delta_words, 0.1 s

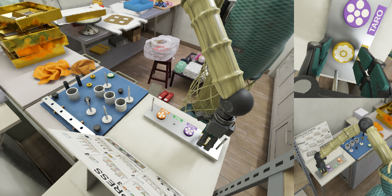R 282 521 284, 0 100 1, 57 -1 82, 56. Camera 567, 5 72 69, 100 -7 0

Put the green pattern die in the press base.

R left 10 up 30 away 10 tipaway 0
